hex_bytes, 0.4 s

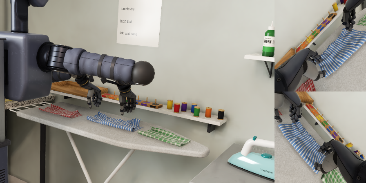R -40 426 1633, 1 100 3, 25 -3 97, 42, tips 15 20 124, 21 76 125, 4 78 125, -13 76 122, -27 79 109. L -208 430 1743, 3 100 3, -70 4 -71, 33, tips 15 -23 125, 21 -70 126, 4 -71 126, -13 -71 122, -27 -74 110. Base. Camera 1403, 1 19 98, 100 -7 0

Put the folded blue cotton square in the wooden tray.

79A7909EA7E780D79FABA7F77D78178007ED8088007E38008007D78007FF7D380085A83D9B07FE7FE850A9D800800800800800800800800800800800800800800800800800800
